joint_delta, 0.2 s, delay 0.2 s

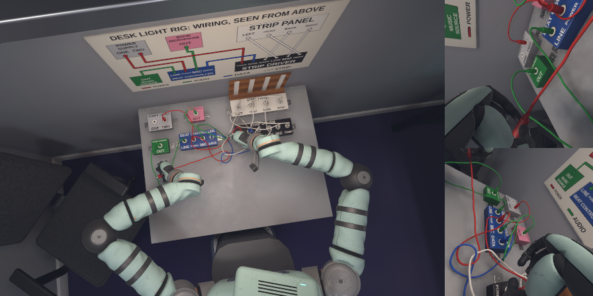R joints 93 47 -66 95 94 -71 45, 579 -16 125, 0 0 -100, 70 71 0, 11, tips 14 22 90, 15 56 92, 6 36 62. L joints 106 69 -95 121 107 -133 129, 499 295 117, -20 57 -80, -95 -32 1, 2, tips 16 -28 91, 15 -47 92, 5 -38 53. Torso joints 165. Base. Camera 393 59 1150, 17 -1 -99, -14 -99 -2

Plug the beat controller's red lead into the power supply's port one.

R500500500500500500500501t499500500i500500500m500500500 L437582588468344600223498t502481488i504517488m500500500 B500500500
